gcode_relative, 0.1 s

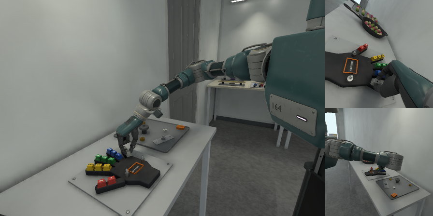R 540 -192 50, 7 4 -100, 85 51 8, 0, tips 16 37 124, 16 59 125, 7 44 64, -10 43 57, -22 42 52. Base. Camera 385 355 407, 2 -95 -31, -100 -1 -3

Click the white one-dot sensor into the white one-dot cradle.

G91 G1 X-0.4 Y-0.2 Z-2.2
